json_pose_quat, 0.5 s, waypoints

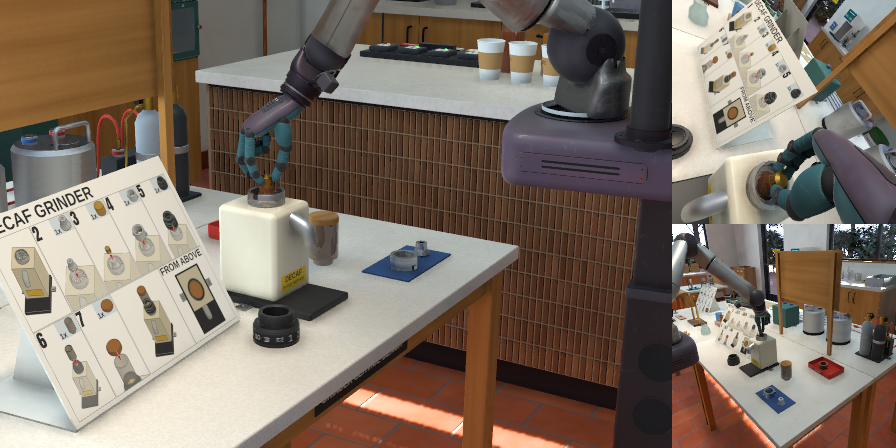R 568 74 218, 0 -1 -100, 78 63 -1, 13, tips 15 32 124, 24 60 125, 6 60 125, -10 40 62, -21 40 56. Base. Camera -216 1616 675, 37 -88 -30, -92 -39 1
{"arm": {"position": [0.568, 0.074, 0.218], "rotation": [0.000, 0.430, 0.903, -0.006], "gripper": 0.013, "thumb": [0.015, 0.032, 0.124], "index": [0.024, 0.060, 0.125], "middle": [0.006, 0.060, 0.125], "ring": [-0.010, 0.040, 0.062], "little": [-0.021, 0.040, 0.056]}, "base": [0.000, 0.000, 0.000]}

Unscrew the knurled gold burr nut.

{"arm": {"position": [0.568, 0.074, 0.219], "rotation": [-0.001, -0.013, 1.000, -0.003], "gripper": 0.000, "thumb": [0.016, 0.044, 0.121], "index": [0.023, 0.054, 0.123], "middle": [0.006, 0.054, 0.123], "ring": [-0.010, 0.041, 0.057], "little": [-0.021, 0.041, 0.052]}}
